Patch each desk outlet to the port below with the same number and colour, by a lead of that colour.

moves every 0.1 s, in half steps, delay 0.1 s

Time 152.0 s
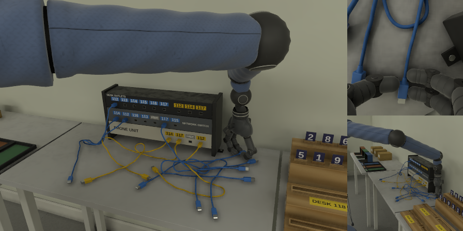C523 R562656505505600507448497585011t500480657i515511659m485515661e542525401

Ri500497501
Ri500497501
Ri500497501
Ri500497501
Ri500496501
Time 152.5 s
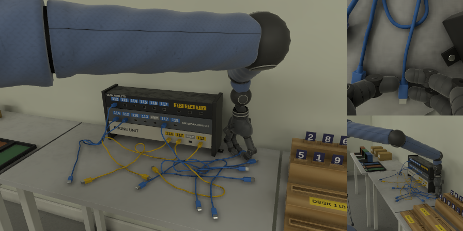C523 R561656505505600507448497585010t500480658i515508659m485515661e542525401

Rt500504499i500499500m500496498
Rt500513494i500493496m500489494
Rt500520489i500487492m500483490
Rt500521488i500485491m500482490
hold
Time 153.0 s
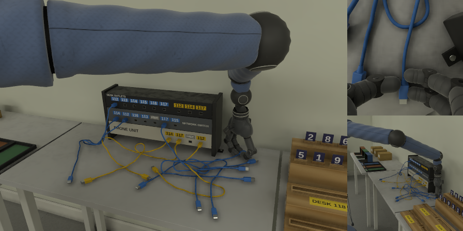C523 R562656505505600507448497585006t500482657i515507658m485514660e542525400

Ri500485492
hold
R497492497
R497482497
R497466499t500519489e501484502
R497452499t500516491i500488494m500485493
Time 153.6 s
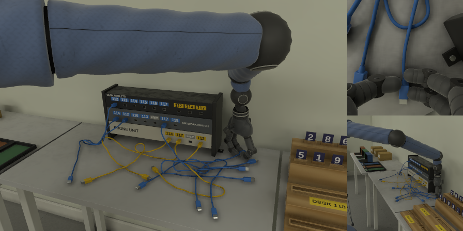C523 R562655505505600507448497585005t500483657i515507658m485514660e542524400

R497446499t500515492m500486493
R497454497
R497472499
hold
R497496499
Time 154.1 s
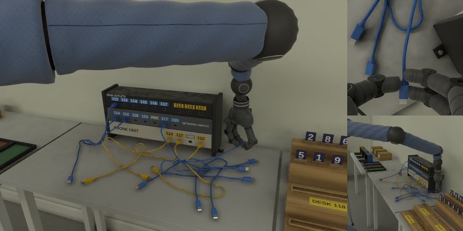C523 R562645505506600507448497585005t500483658i515507659m485514660e544519397

hold
hold
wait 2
R497494497
hold
hold
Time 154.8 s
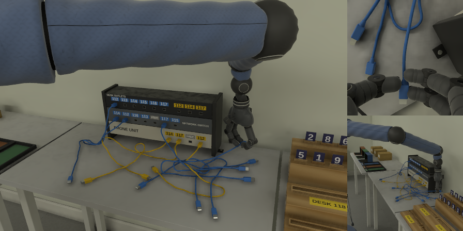C523 R561645505505600507448497585005t500483658i515507659m485514660e544519397

hold
R493494475
R486494449501496502500
R479494421501492502500t500516490i500487493m500485492
R473494407501488502500t500515492i500488494m500486493e526492418
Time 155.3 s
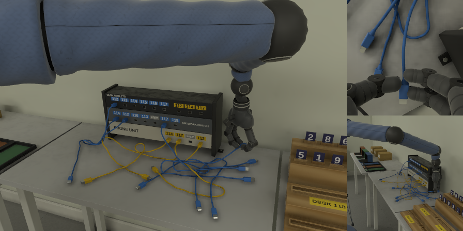C523 R560644500505600507447497585005t500483658i515507659m485514660e546518392

R463496396500484504500
R454496396500482504500
R434498409501480506500t500517490i500487493m500484492
R414494432501478506500i500488493m500485492
R397486462501476506500t500516491e505496472
